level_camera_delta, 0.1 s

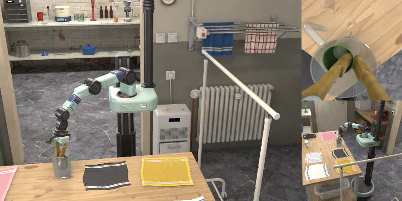R -449 922 1478, -12 99 -11, -69 0 72, 4. Camera 1019, 0 39 92, 100 0 0

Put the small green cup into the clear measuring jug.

R500506500499500500515
